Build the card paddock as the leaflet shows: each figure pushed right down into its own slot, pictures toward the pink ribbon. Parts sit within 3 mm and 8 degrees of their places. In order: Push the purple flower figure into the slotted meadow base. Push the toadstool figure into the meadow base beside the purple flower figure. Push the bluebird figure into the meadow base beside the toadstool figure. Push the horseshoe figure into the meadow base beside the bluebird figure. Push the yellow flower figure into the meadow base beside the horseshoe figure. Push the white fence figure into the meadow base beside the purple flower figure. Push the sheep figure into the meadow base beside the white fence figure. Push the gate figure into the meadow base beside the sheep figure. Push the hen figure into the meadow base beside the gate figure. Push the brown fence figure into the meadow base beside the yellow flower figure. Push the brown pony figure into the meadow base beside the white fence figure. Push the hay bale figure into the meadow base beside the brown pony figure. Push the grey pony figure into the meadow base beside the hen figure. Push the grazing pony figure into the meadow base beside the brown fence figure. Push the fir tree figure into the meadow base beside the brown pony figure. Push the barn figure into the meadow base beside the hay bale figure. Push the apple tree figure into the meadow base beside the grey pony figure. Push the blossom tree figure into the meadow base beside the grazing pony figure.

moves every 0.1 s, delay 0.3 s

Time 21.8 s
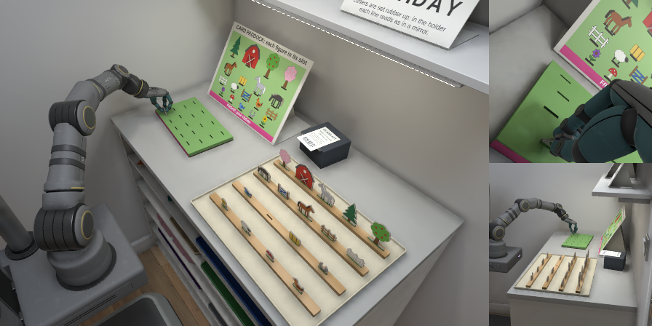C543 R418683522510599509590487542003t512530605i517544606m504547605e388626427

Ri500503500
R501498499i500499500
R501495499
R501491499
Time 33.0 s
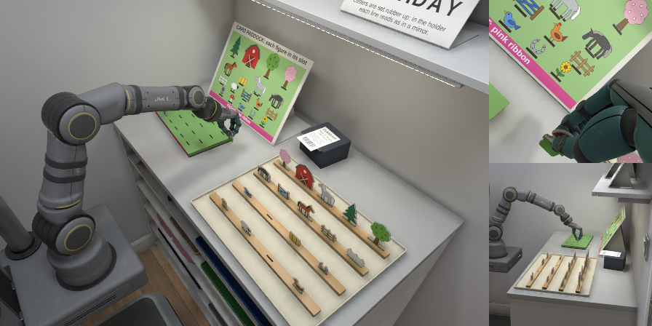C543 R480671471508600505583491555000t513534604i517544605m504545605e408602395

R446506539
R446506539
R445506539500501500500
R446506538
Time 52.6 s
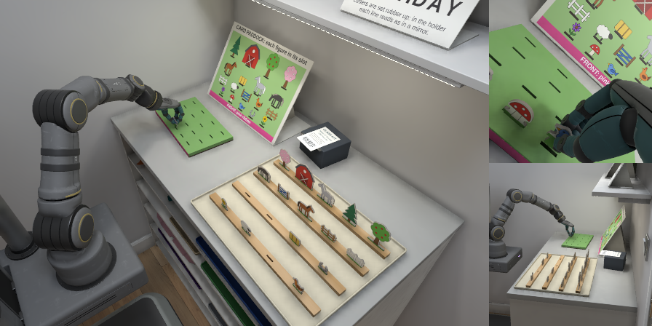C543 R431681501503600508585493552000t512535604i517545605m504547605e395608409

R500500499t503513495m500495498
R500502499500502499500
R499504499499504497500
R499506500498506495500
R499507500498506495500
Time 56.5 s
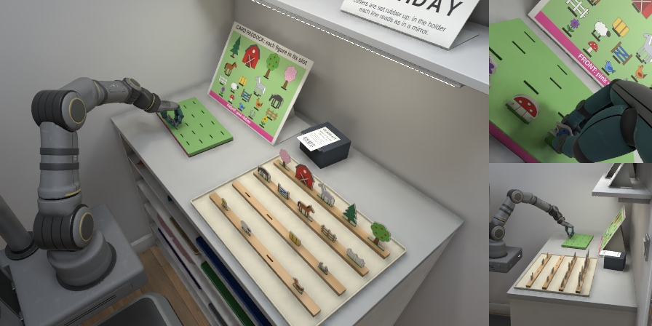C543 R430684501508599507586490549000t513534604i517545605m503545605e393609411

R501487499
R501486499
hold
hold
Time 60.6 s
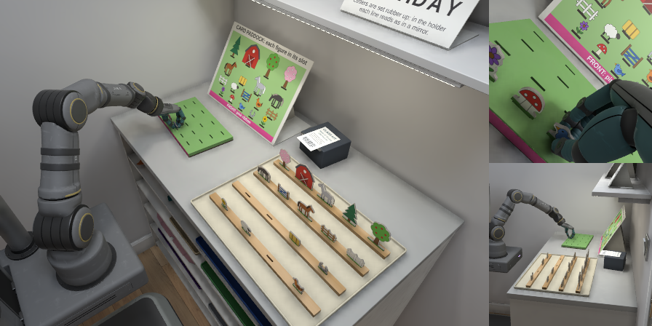C543 R431686501505599509582491556006t513531604i518550605m503550605e394608410

R500495499
R500490499
R501483500t500499500
R503478498t500502500
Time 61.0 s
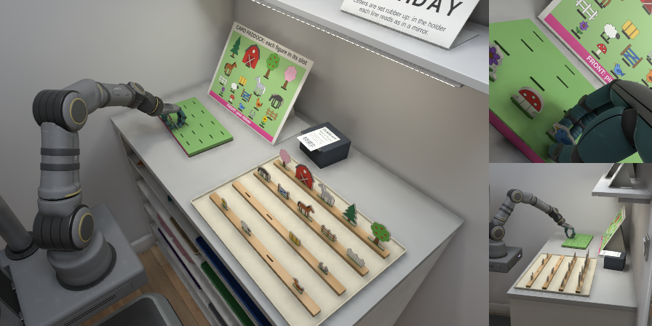C543 R431686501505599509582491556015t513526604i518553605m503553605e394608410

R509476493t500503500
R518477485
R532483474
R543489465
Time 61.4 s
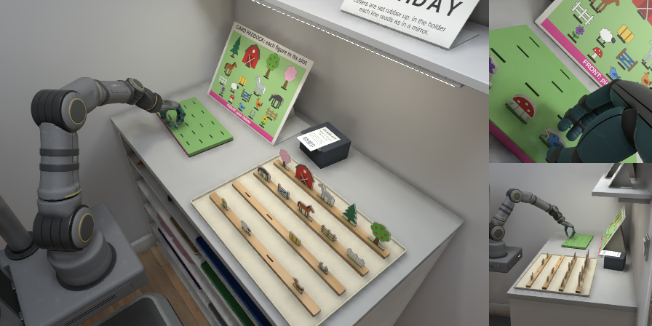C543 R431682501505599509582491556018t513523604i518553605m503553605e395607408

R552493458
R555494455
R556494454499499500500
R556494454
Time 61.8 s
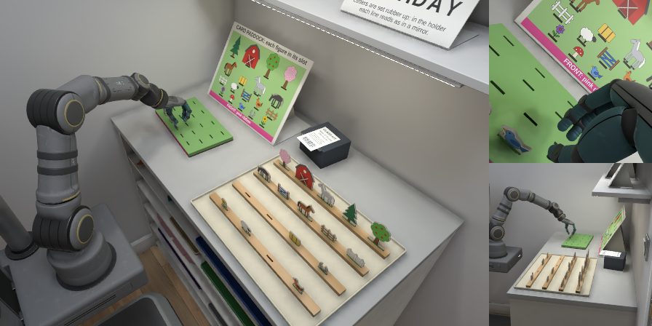C543 R439675494505599509582490556015t513525604i518553605m503553605e397604402

R556495454
R556494453
R554495452
R553494451499500499500
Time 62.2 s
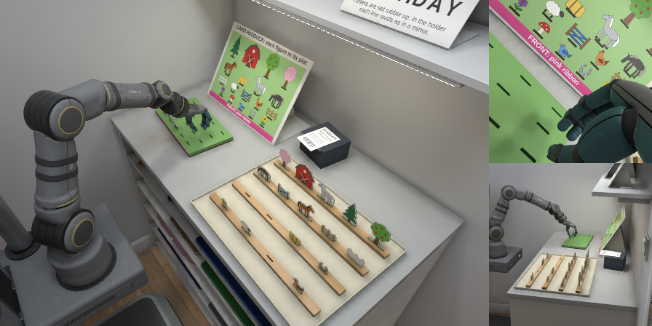C543 R458674479505600508582491557015t513525604i518553605m503553605e401601394

R551495449
R550494448499499499500
R548495446
R547495445
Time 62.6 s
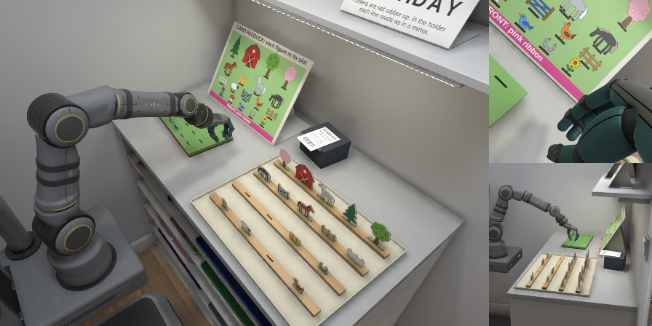C543 R477672464505600508582491557015t513525604i518553605m503553605e405600388

R544496444
R543497442
R540498440
R539499439499499499500
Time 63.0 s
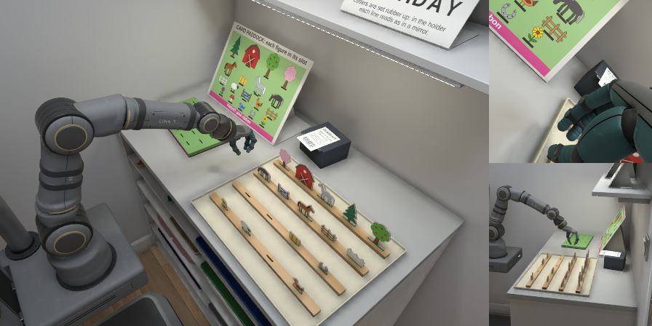C543 R494670446506600507582491557015t513525604i518553605m503553605e410600384

R536499438
R534499437
R532499436
R531500435
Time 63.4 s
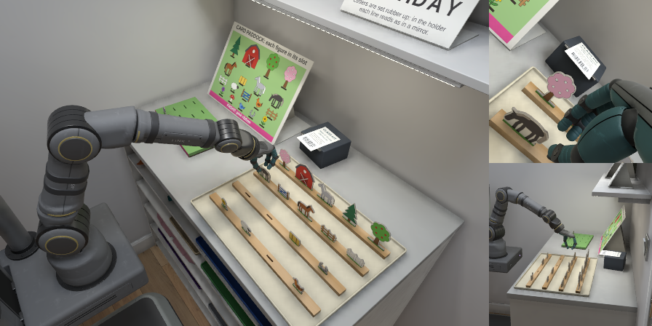C543 R508669427506600507581491557015t513525604i518553605m503553605e416601379

R529501434499500500500
R528503434
R527504434
R527507435
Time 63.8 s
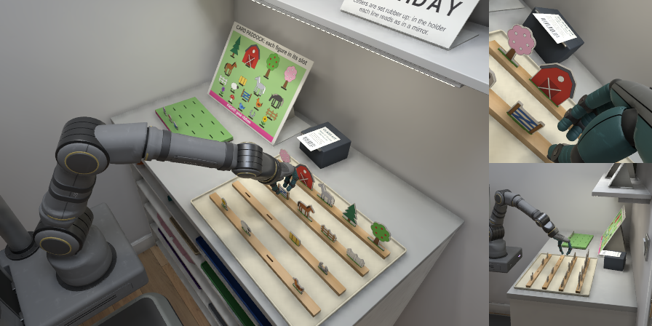C543 R520669405506600507581491558015t513525604i518553605m503553605e423604373

R527511436
R525515439499499499500
R522516447
R517515458
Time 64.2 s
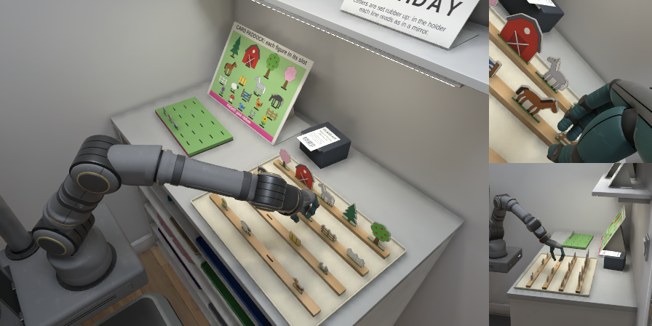C543 R530670383506600506581491558015t513525604i518553605m503553605e431610366

R512514472
R507511483
R504507492
hold
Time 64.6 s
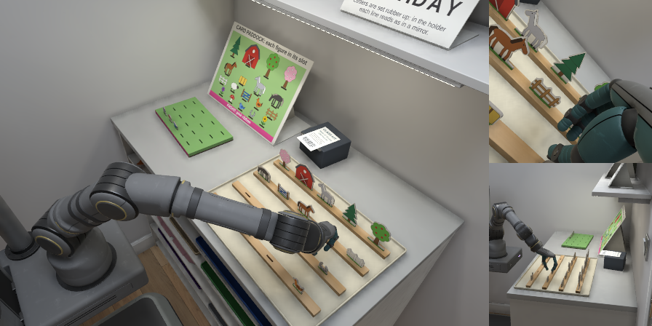C543 R538675365507600506580491559015t513525604i518553605m503553605e440619358

hold
hold
hold
hold
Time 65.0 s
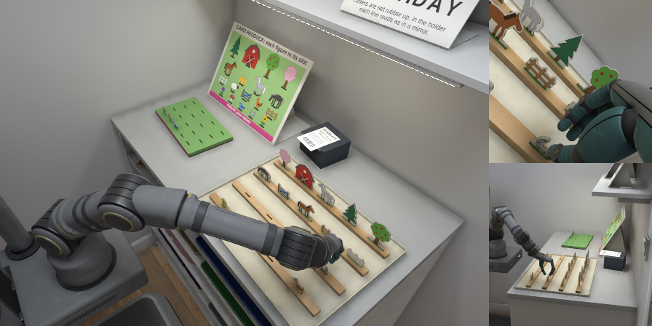C543 R540678360507600506580491559015t513525604i518553605m503553605e442623356

hold
R499500502
hold
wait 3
R500508501
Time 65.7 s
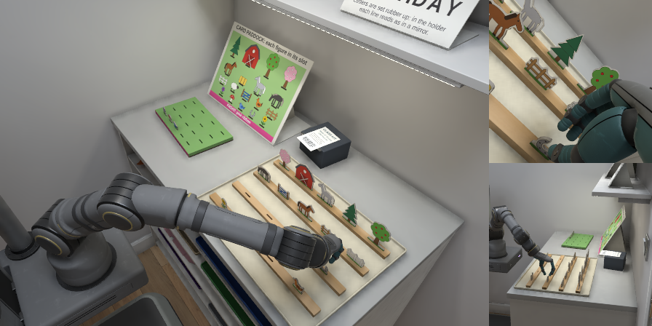C543 R540678360507600505580491559015t513525604i518553605m503553605e442622356

R500516501
R500521501
R501518500500501500500
R500512500
hold
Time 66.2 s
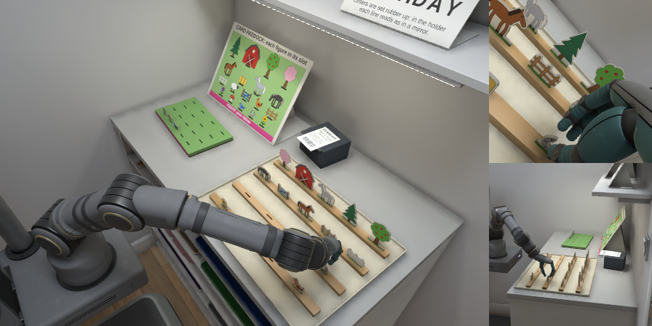C543 R540681361507600505580491559015t513525604i518553605m503553605e442623356

R500501501
hold
hold
Rt500503500i500498500m500497500
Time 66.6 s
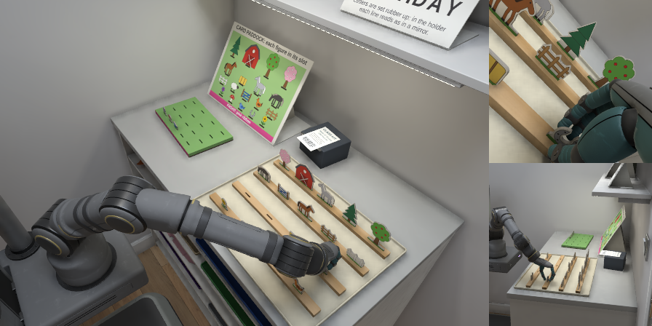C543 R540686361507600506581491558015t513525604i518553605m503553605e442624356

Rt500505500i500496500m500495500
Rt500505500i500496500m500494500
Rt500505500i500495500m500494500
Rt500505500i500495500m500494500
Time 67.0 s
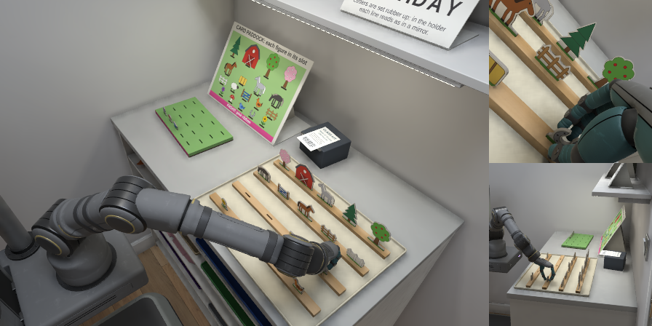C543 R540685361507600505581491558013t513527605i518552605m503551606e442624356

Rt500505500i500495500m500495500
Rt500501500i500495500m500499499
Rt500504498i500498499m501497498
Rt501509497i499496498m501496498
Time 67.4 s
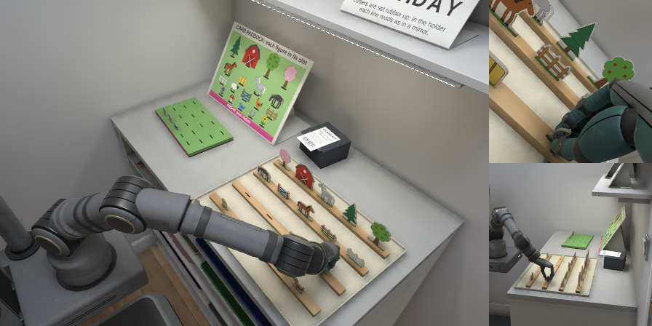C543 R540685361507600505581491558001t513532605i518546605m503545606e442624356

Rt501514494i499494496m501494497
Rt501514495i499493497m500494497
hold
Rm500493497
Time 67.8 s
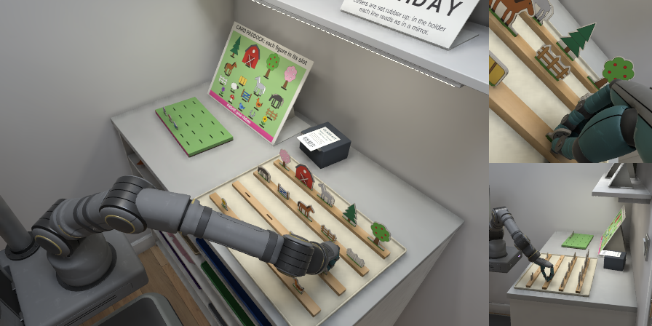C543 R540685361507600505581491558000t513533604i517545605m504544606e442624356

R500497500
R500493500
R500487500
R500483500
R500483500
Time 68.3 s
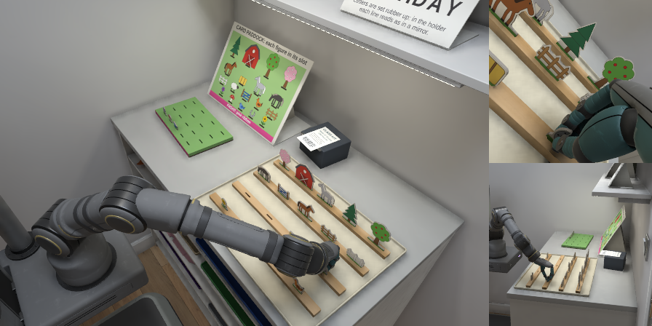C543 R540685361507600505581491558000t513534604i517545605m503544606e442624356

R500486500
R500491500
hold
hold
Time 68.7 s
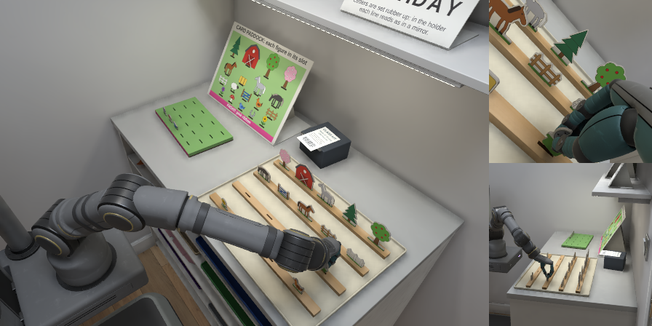C543 R540680361507600505581491558000t513534604i517545605m503544606e442623356

hold
R498494506
R496487514
R492481527500499500500
R489478539
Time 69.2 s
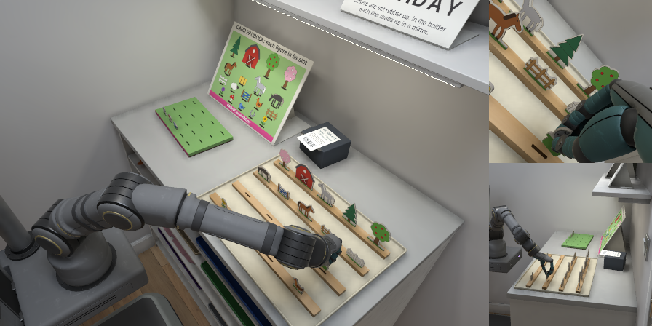C543 R540678361507600505581491558000t513534604i517545605m503544606e442622356

R485478551
R482478559
R480481564
R479484566500499500500
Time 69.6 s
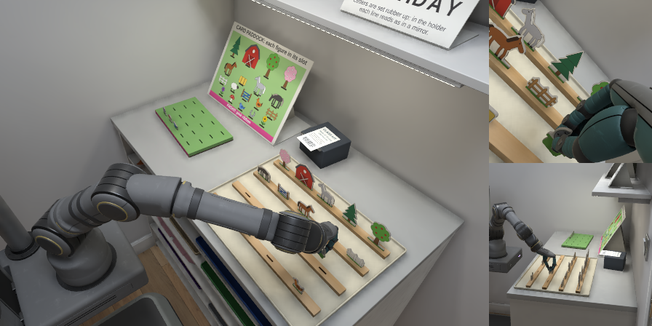C543 R538673368507600505580491559000t513534604i517545605m503543606e439618360

R479490567
R479494567
R477499567500499500500
R476501567
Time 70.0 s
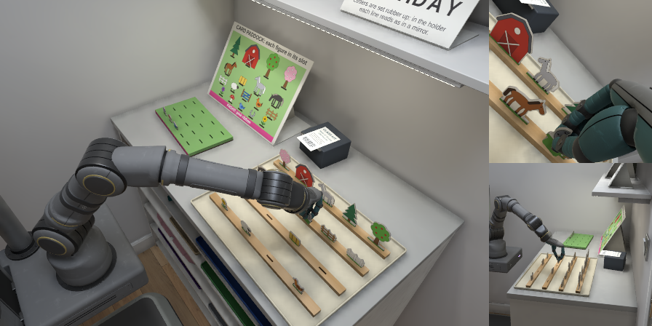C543 R531667388507600505580491559000t513534604i517545605m503543606e431609368

R473504565
R471505564500499500500
R467507562
R464507561
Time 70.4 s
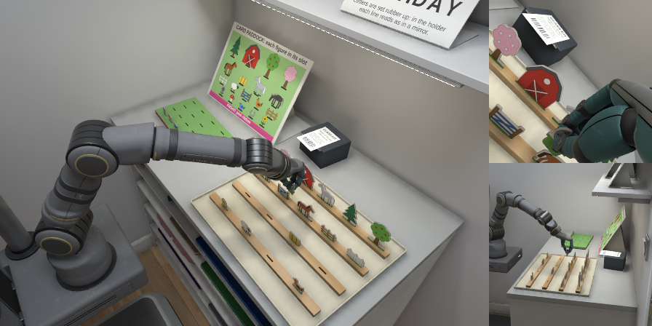C543 R523666411507600505580491560000t513534604i517545605m503543606e425605375

R461507558500499500500
R458506556
R455507554
R453507552500499500500
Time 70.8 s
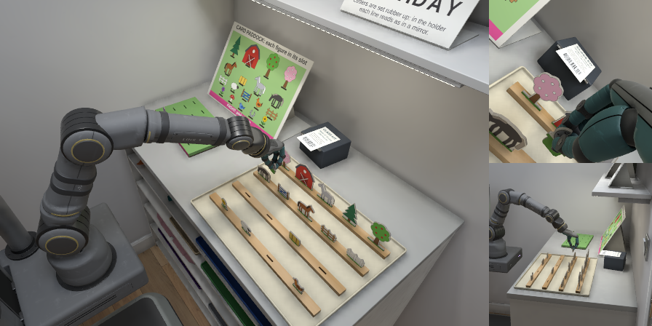C543 R511668432507600505579491561000t513534604i517545605m503543606e419603381

R451507549
R449507547
R446507544499499500500
R444507543
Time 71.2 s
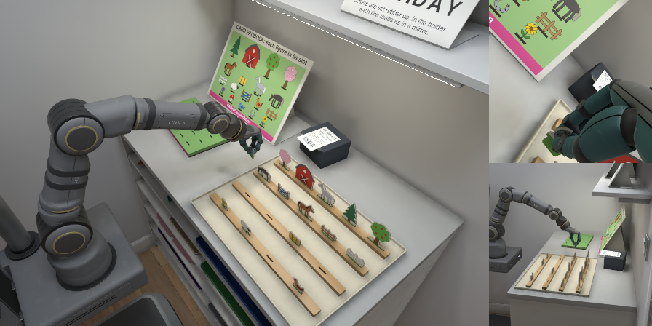C543 R496670450508600505579491561000t513534604i517545605m503543606e413601386

R443506540
R442507539
R442507538
R442508538
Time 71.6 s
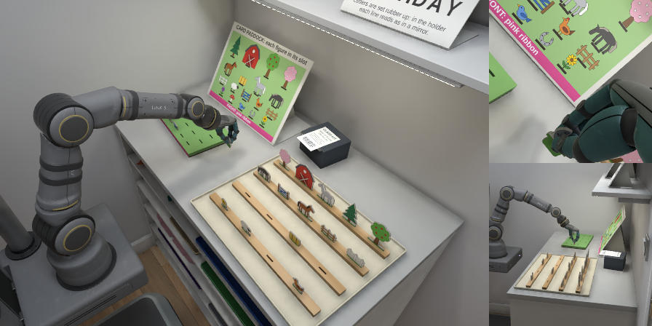C543 R478673465508600504578491562000t513534604i517545605m503543606e406600390

R443507537500499500500
R446507535
R454506530
R464507524
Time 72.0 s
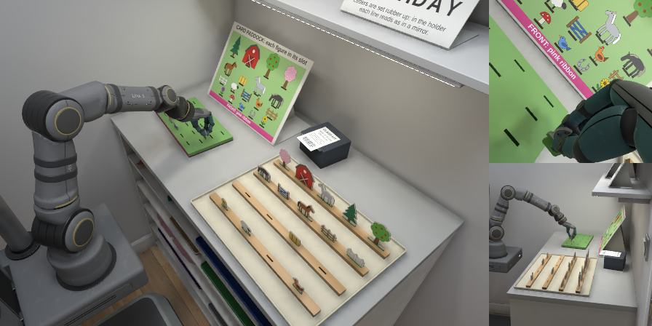C543 R458675478508600504578491562000t513534604i517545605m503543606e400601394

R477507515
R488507508
R496505502
hold
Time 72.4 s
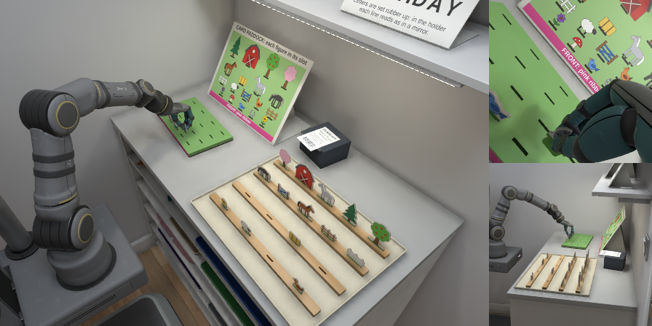C543 R441678488508600504577491563000t513534604i517545605m503543606e396602399

Rt499513495m500495497
R501500500
hold
hold
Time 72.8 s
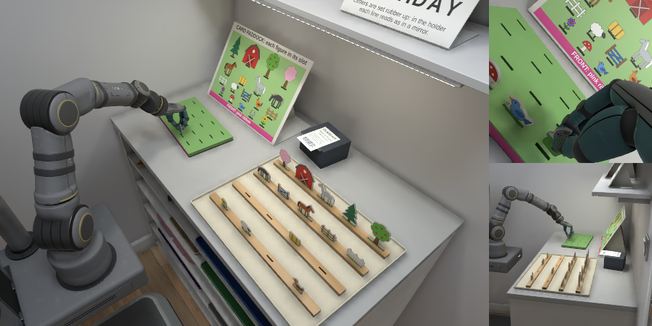C543 R437680490508600504577491563000t513534604i517545605m503543606e395603401

hold
hold
hold
R501499499
R501499498
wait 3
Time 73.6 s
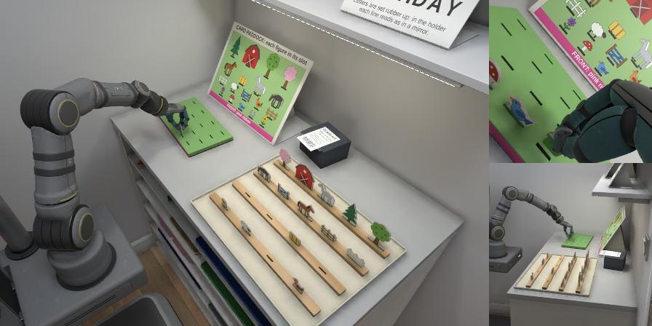C543 R437680491508600504577491563000t512534604i517545605m503544605e395603401

R501500500
R501502499501500500500
R502505499
R502507499502500501500
R502507499
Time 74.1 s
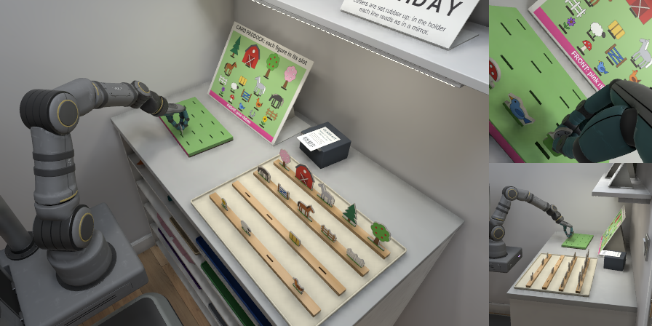C543 R437680490508600504577491563000t512534604i517545605m503544605e395603401

R501507499
R501507499
R501507499
R501507499
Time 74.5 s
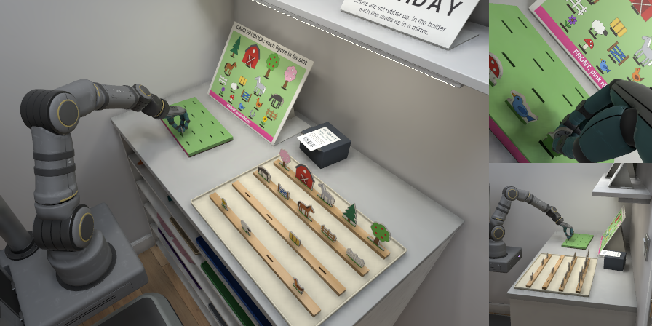C543 R438682490507600506577491563000t512534604i517545605m503544605e395603401

R501507500
R501506500
hold
hold
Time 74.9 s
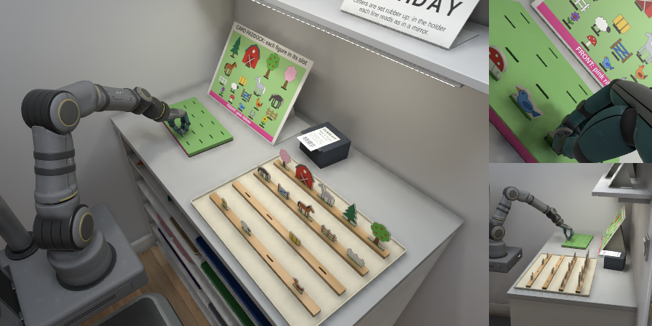C543 R438684490507600506577491563000t512534604i517545605m503544605e394604402

R500500499
hold
hold
Rt500506498i500496498m501498499
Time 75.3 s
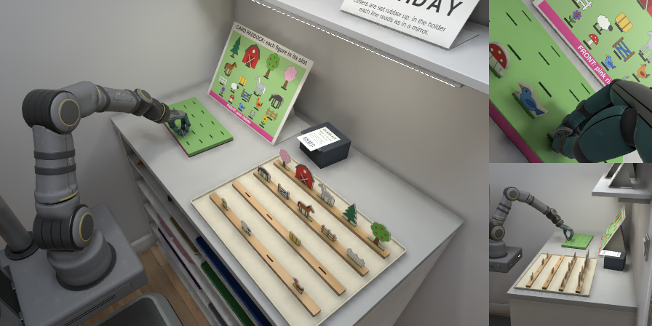C543 R438686490507600506577490563000t512534604i517545605m503543605e394604403

Rt500499500i500499500m500499500
Ri500501500m500501500
Rt500499500i500502500m500501500
Rt500498500i500502500m500502500
Rt500497500i500503500m500503500
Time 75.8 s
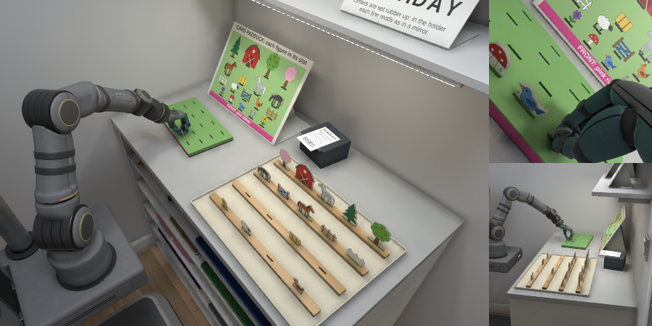C543 R438685490507600506577490563000t512533604i517546605m503544606e394604403

Rt500493500i500506500m500508499
Rt500495500i500505500
hold
Ri501501500
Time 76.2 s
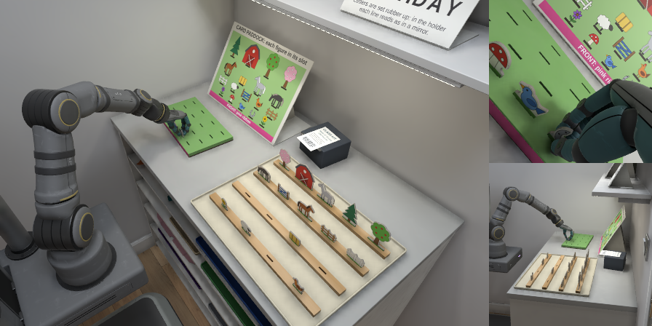C543 R438686490507600506577491563004t512531604i517548605m503546606e394604403

R501497500m501500500
R501493500
R501487499
R501481499
